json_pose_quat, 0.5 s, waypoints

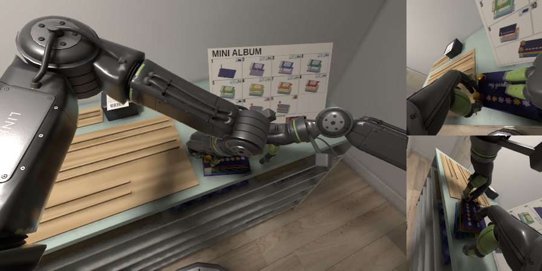R 439 -100 850, 7 25 -96, 18 95 26, 67, tips 15 6 124, 23 88 125, 6 88 125, -10 40 66, -21 39 59. L 405 25 866, 2 4 -100, -69 -72 -4, 27, tips 15 -26 124, 24 -68 126, 6 -67 125, -10 -40 66, -21 -39 60. Base. Head 6 46. Camera 98 6 1270, 70 7 -72, 10 -100 0
{"right": {"position": [0.439, -0.100, 0.850], "rotation": [0.022, 0.094, 0.987, 0.131], "gripper": 0.067, "thumb": [0.015, 0.006, 0.124], "index": [0.023, 0.088, 0.125], "middle": [0.006, 0.088, 0.125], "ring": [-0.010, 0.040, 0.066], "little": [-0.021, 0.039, 0.059]}, "left": {"position": [0.405, 0.025, 0.866], "rotation": [0.020, -0.927, 0.374, -0.003], "gripper": 0.027, "thumb": [0.015, -0.026, 0.124], "index": [0.024, -0.068, 0.126], "middle": [0.006, -0.067, 0.125], "ring": [-0.010, -0.040, 0.066], "little": [-0.021, -0.039, 0.060]}, "base": [0.000, 0.000, 0.000], "head": [0.100, 0.799]}

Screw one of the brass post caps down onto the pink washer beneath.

{"right": {"position": [0.437, -0.101, 0.832], "rotation": [0.010, 0.094, 0.990, 0.105], "gripper": 0.066, "middle": [0.005, 0.086, 0.128]}, "left": {"rotation": [0.018, -0.907, 0.420, -0.006], "gripper": 0.017, "thumb": [0.015, -0.029, 0.124], "index": [0.024, -0.060, 0.125], "middle": [0.006, -0.061, 0.125], "ring": [-0.010, -0.040, 0.065]}}
